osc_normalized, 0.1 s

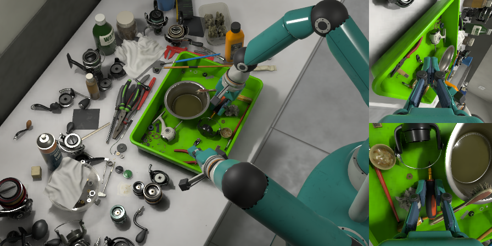R 563 -160 26, 23 24 -94, 97 -11 21, 17. L 537 43 98, 70 -38 -61, 55 -25 79, 0. Camera 132 734 1658, 26 -42 -87, -87 -49 -3

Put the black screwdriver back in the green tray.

[0.000, 0.000, 0.000, 0.027, -0.003, 0.009, 0.99, 0.000, 0.000, 0.000, 0.000, 0.000, 0.000, 1.00]
